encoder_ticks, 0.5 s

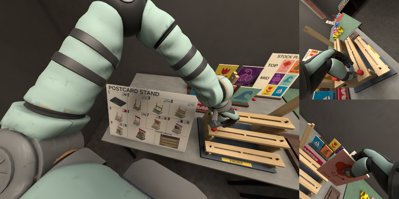R joints 90 107 -54 117 122 -74 45, 451 -330 420, 16 5 -99, 95 25 17, 3, tips 13 31 105, 21 46 106, 6 47 106. L joints 127 28 -114 107 83 -22 61, 407 -108 186, 0 1 -100, -43 90 1, 21, tips 13 -23 105, 20 -56 105, 5 -57 105. Torso joints 252. Base. Head 28 44. Camera 125 36 574, 55 34 -77, 47 -88 -6
3071,3271,1434,3379,3437,1202,2564,3,13,31,105,21,46,106,6,47,106,3490,2368,754,3262,2991,1794,2741,21,13,-23,105,20,-56,105,5,-57,105,252,0,0,2048,2367,2551

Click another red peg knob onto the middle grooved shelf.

3071,3272,1435,3380,3438,1202,2564,0,14,35,104,20,44,105,6,45,105,3534,2389,759,3268,3114,1794,2648,22,13,-22,105,20,-56,105,6,-56,105,252,0,0,2048,2366,2551
